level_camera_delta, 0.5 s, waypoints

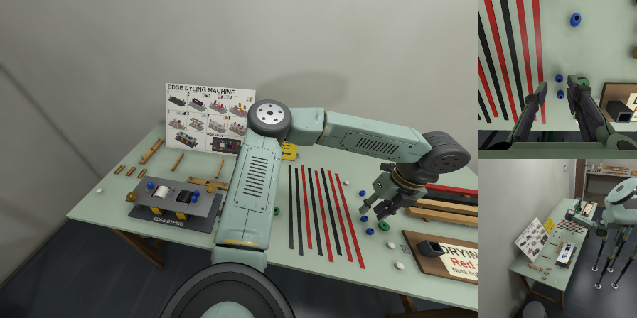R 419 483 264, 0 100 0, 98 0 -19, 36. Base. Camera 551, 0 70 72, 100 0 0

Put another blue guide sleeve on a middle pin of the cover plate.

R504543500501501499500
